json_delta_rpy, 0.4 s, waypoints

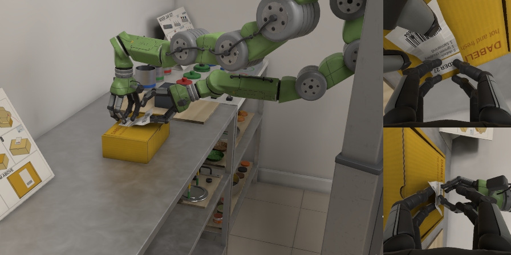R 606 104 134, 69 63 -37, 32 19 93, 42, tips 19 -33 146, 18 25 146, -18 25 146, -18 -31 146. L 682 135 95, 1 0 -100, 10 99 0, 20, tips 19 18 146, 18 -18 147, -18 -18 146, -18 18 146. Base. Camera -418 1240 720, 55 -74 -39, -80 -60 3

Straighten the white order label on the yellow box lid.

{"right": {"position": {"x": -0.8, "y": -0.7, "z": -1.0}, "rotation": {"roll": -0.1, "pitch": 0.1, "yaw": 0.5}, "grip": 0.00, "thumb": {"thumb_x": -0.1, "thumb_y": 22.9, "thumb_z": -4.8}, "index": {"index_x": 0.0, "index_y": -24.7, "index_z": -6.9}, "middle": {"middle_x": 0.0, "middle_y": -25.0, "middle_z": -7.3}, "ring": {"ring_x": 0.0, "ring_y": 29.3, "ring_z": -7.4}}, "left": {"position": {"x": -1.6, "y": -0.3, "z": -5.9}, "rotation": {"roll": -0.2, "pitch": 0.7, "yaw": 0.5}, "thumb": {"thumb_x": 0.2, "thumb_y": 0.5, "thumb_z": 0.1}, "index": {"index_x": 0.0, "index_y": 0.2, "index_z": 0.1}, "middle": {"middle_x": 0.0, "middle_y": -2.0, "middle_z": 2.0}, "ring": {"ring_x": 0.0, "ring_y": 0.2, "ring_z": 0.9}}, "base": {"forward": 0.3, "left": -0.2, "turn_left": 0.0}}
